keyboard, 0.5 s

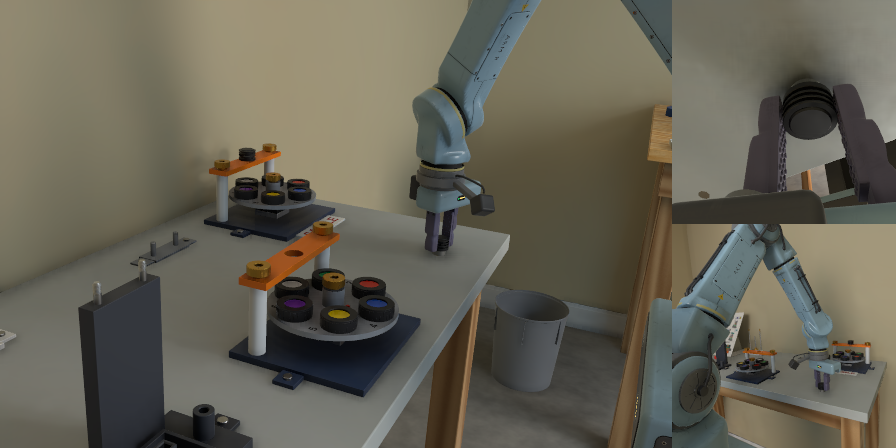R 163 345 958, 0 100 1, 72 -1 69, 27. Base. Camera 367, 2 32 95, 100 -5 0

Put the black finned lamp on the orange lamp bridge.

> a19 r60 s26 q4 x10
